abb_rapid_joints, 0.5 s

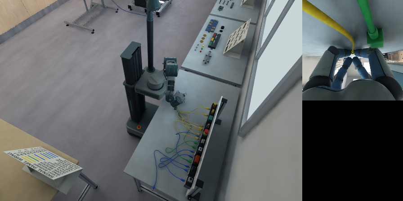R joints -61 130 51 110 -41 64 -173, 312 46 25, 0 80 -60, -71 43 56, 11, tips 0 -19 157, 19 0 156, 0 12 154, -14 0 154. Torso joints 577. Base. Camera 497 -1027 1385, -25 54 -81, 91 41 -1
MoveAbsJ [-61.3,130.2,51.4,109.6,-41.4,64.1,-173.5], vmax, fine, tool0;
g_MoveTo 11.4;
Set_thumb [0.0,-18.6,157.1];
Set_index [19.3,0.0,156.3];
Set_middle [0.0,11.8,153.8];
Set_ring [-14.3,0.0,154.0];
Set_torso [576.6];
Set_base [0.0,0.0,0.0];

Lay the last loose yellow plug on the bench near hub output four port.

MoveAbsJ [-61.0,130.0,49.5,110.7,-42.3,64.6,-172.5], vmax, fine, tool0;
g_MoveTo 10.6;
Set_thumb [0.0,-15.7,156.1];
Set_index [16.7,0.0,155.6];
Set_middle [0.0,14.7,155.8];
Set_ring [-17.3,0.0,156.0];
